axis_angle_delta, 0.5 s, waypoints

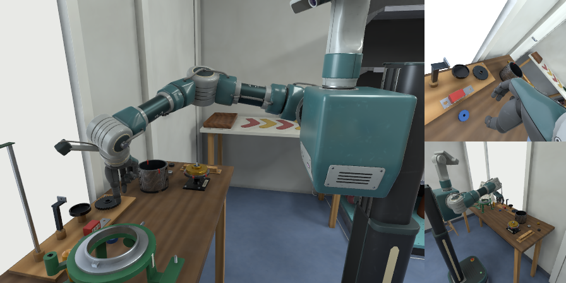R 591 52 132, -1 -1 -100, 38 -92 0, 42, tips 15 18 125, 24 75 126, 6 75 126, -10 40 66, -21 39 60. Base. Camera 236 613 469, 16 -94 -29, -99 -17 0

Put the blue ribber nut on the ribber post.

position: 1.7 3.8 -1.8; rotation: 0.02 -0.02 1.00 12.8; gripper: 4.2; thumb: 0.0 0.1 0.0; index: 0.0 0.0 0.0; middle: 0.0 0.1 0.0; ring: -0.1 0.0 0.0; little: 0.0 0.0 0.0
base: 0.0 0.1 0.0
